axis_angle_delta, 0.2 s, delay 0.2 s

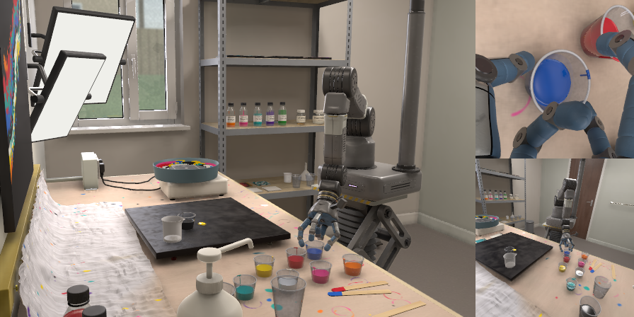R 395 190 36, 60 30 -74, 45 -89 0, 55, tips 0 -31 124, 50 0 123, 0 37 124, 17 0 79. Camera 1274 1050 487, -57 -80 -17, -81 58 0

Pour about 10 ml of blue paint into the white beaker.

gripper: 4.7; thumb: 0.0 0.3 0.0; index: 0.0 0.0 0.0; middle: 0.0 -0.5 0.0; ring: 0.0 0.0 0.1
